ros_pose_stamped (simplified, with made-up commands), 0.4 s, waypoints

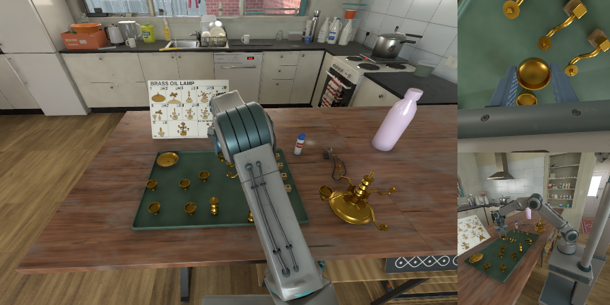R 647 173 992, 0 0 -100, -62 -78 0, 40. Base. Camera 9 150 1542, 76 -1 -65, -1 -100 0
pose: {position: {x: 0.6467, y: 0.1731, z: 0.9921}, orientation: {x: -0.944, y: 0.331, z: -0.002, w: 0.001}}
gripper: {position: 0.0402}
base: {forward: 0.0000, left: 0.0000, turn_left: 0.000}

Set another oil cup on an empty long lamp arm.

pose: {position: {x: 0.6289, y: 0.0349, z: 1.0559}, orientation: {x: -0.950, y: 0.313, z: 0.004, w: 0.001}}
gripper: {position: 0.0302}
base: {forward: 0.0000, left: 0.0000, turn_left: -0.001}
